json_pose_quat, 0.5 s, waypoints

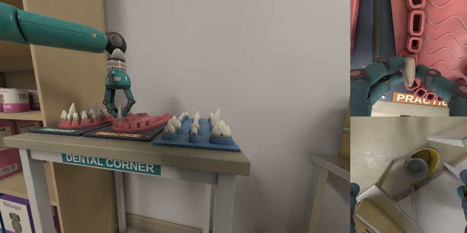R 433 -72 196, 0 0 -100, 0 100 0, 126, tips 0 -75 146, 12 74 147, -12 74 147. L 313 514 40, 1 -1 -100, 63 -78 1, 11, tips 0 16 145, 12 -13 146, -12 -13 146. Base. Head 46 8. Camera 159 66 88, 69 71 -14, 72 -70 0
{"right": {"position": [0.433, -0.072, 0.196], "rotation": [0.000, 0.000, 1.000, 0.000], "gripper": 0.126, "thumb": [0.000, -0.075, 0.146], "index": [0.012, 0.074, 0.147], "middle": [-0.012, 0.074, 0.147]}, "left": {"position": [0.313, 0.514, 0.040], "rotation": [0.004, 0.943, 0.333, 0.003], "gripper": 0.011, "thumb": [0.000, 0.016, 0.145], "index": [0.012, -0.013, 0.146], "middle": [-0.012, -0.013, 0.146]}, "base": [0.000, 0.000, 0.000], "head": [0.800, 0.145]}

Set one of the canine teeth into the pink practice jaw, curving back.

{"left": {"position": [0.313, 0.514, 0.036], "gripper": 0.010}}
